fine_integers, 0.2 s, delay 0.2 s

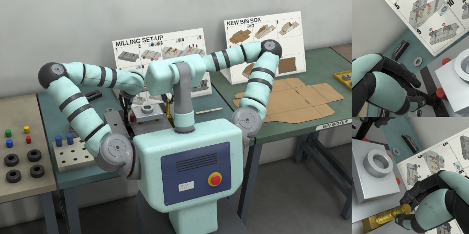R 471 -83 122, 0 -1 -100, 85 53 0, 12, tips 12 26 104, 20 50 105, 6 50 105. L 470 90 122, -1 -2 -100, -98 -20 1, 13, tips 13 -27 105, 20 -52 106, 6 -52 106. Base. Camera -892 449 1135, 74 -31 -60, -36 -93 4
47082,-8340,12174,15114,27444,-99,1155,1227,2597,10436,2006,5026,10510,559,4998,10502,47044,9026,12182,24225,-19719,57,1268,1268,-2660,10472,2030,-5168,10553,573,-5207,10559,0,0,0

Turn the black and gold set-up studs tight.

47236,-8410,12250,11133,29322,19,0,1387,3651,10127,1931,4613,10330,458,4655,10272,47071,9027,12178,26903,-16129,51,0,1444,-4060,10015,1909,-4486,10343,484,-4550,10222,8,-4,-4
